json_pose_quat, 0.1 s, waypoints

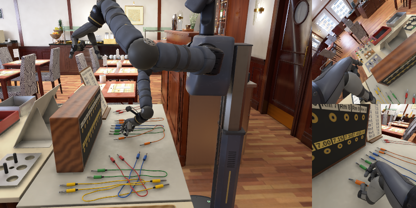R 485 -81 29, 46 23 -86, 44 -90 0, 11, tips 17 29 107, 17 65 108, 6 44 74, -10 40 66, -22 39 60. L 568 224 521, 0 0 -100, -100 0 0, 72, tips 15 12 123, 16 -105 124, 6 -43 74, -10 -40 66, -22 -39 60. Camera 230 1175 635, 5 -95 -31, -100 -5 1
{"right": {"position": [0.485, -0.081, 0.029], "rotation": [0.060, -0.939, -0.218, -0.260], "gripper": 0.011, "thumb": [0.017, 0.029, 0.107], "index": [0.017, 0.065, 0.108], "middle": [0.006, 0.044, 0.074], "ring": [-0.010, 0.040, 0.066], "little": [-0.022, 0.039, 0.060]}, "left": {"position": [0.568, 0.224, 0.521], "rotation": [0.000, 0.708, -0.707, 0.000], "gripper": 0.072, "thumb": [0.015, 0.012, 0.123], "index": [0.016, -0.105, 0.124], "middle": [0.006, -0.043, 0.074], "ring": [-0.010, -0.040, 0.066], "little": [-0.022, -0.039, 0.060]}}

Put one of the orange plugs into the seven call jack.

{"right": {"position": [0.490, -0.078, -0.002], "rotation": [0.059, -0.939, -0.215, -0.261], "thumb": [0.018, 0.028, 0.106], "ring": [-0.010, 0.041, 0.065], "little": [-0.021, 0.039, 0.060]}, "left": {"position": [0.569, 0.223, 0.521], "gripper": 0.071, "index": [0.016, -0.106, 0.124], "little": [-0.021, -0.039, 0.061]}}
